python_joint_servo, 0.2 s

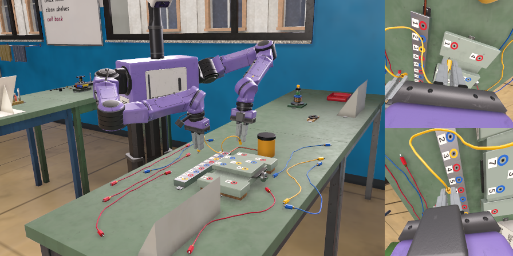R joints 75 22 93 117 -66 -105 18, 328 28 108, -8 11 -99, 94 34 -4, 12. L joints 126 58 45 128 -60 -72 20, 399 192 126, 1 -14 -99, 87 50 -6, 12. Torso joints 833. Base. Camera 1517 -715 605, -82 49 -29, 52 85 -3
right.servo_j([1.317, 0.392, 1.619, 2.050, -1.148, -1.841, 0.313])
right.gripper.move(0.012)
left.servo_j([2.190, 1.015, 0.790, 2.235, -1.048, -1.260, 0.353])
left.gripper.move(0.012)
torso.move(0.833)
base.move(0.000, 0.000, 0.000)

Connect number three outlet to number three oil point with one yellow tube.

right.servo_j([1.208, 0.375, 1.712, 2.008, -1.216, -1.697, 0.166])
right.gripper.move(0.000)
left.servo_j([2.114, 0.999, 0.891, 2.157, -1.074, -1.065, 0.208])
left.gripper.move(0.000)
base.move(0.000, 0.000, -0.001)
